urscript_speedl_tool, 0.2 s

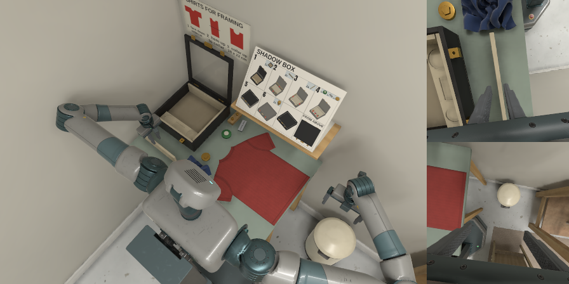R 411 1286 381, 0 100 0, 78 0 -63, 128. L -448 1451 859, 0 100 0, -66 0 -75, 29. Base. Camera 1565, -8 87 49, 100 9 0

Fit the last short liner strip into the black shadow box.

speedl(in_tool([0.000, 0.000, 0.000, 0.00, 0.00, 0.00]), a=5) # right
rq_move(0) # right
speedl(in_tool([-0.006, 0.006, 0.123, 0.00, 0.00, 0.00]), a=5) # left
rq_move(197) # left
set_base([0.000, 0.000, 0.00])
